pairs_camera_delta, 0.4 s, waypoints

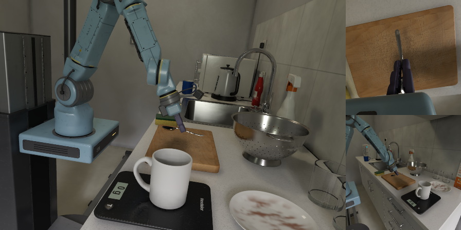R 30 42 783, 38 91 16, -5 20 -98, 5. Camera 322, 11 -96 -27

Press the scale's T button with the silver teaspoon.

position x=+5 y=+31 z=+14 rotation rx=+3.6 ry=+3.7 rz=-0.4 grip=-5
